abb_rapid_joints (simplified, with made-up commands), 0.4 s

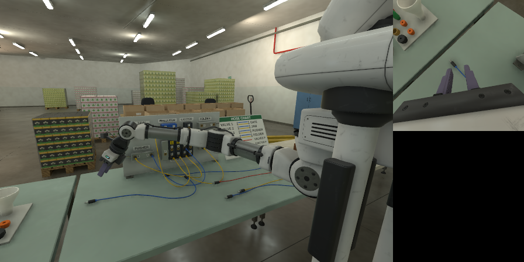R joints -8 91 -82 61 80 -63 13, 813 518 134, 29 48 -83, 85 -53 -1, 28. Torso joints 603. Base. Camera -26 490 475, 87 -44 -21, -44 -90 1
MoveAbsJ [-8.4,91.1,-82.4,61.4,80.5,-63.5,13.0], v10, fine, tool0;
g_MoveTo 27.6;
Set_torso [602.9];
Set_base [0.0,0.0,0.0];

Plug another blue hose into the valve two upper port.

MoveAbsJ [-15.2,83.9,-80.1,47.1,88.2,-60.1,-16.1], v300, fine, tool0;
Set_torso [606.5];
Set_base [0.2,0.0,0.0];
